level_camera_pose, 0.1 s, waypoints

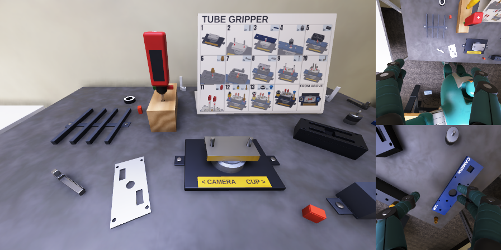R 537 140 204, 0 100 -1, 79 1 62, 74, tips 0 -46 146, 12 44 147, -12 46 147. L -240 -223 174, 0 100 0, 100 0 0, 126, tips 0 75 145, 12 -74 147, -12 -74 147. Base. Head 0 38. Camera 235, 0 61 79, 100 0 0
R634535301500600499579501562074t500500500i500500500m500500500 L440444293500600500600500500126t500500500i500500500m500500500 B500500500 E500500

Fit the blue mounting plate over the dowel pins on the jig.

R642537301500600500595500532074i500499500 E499498
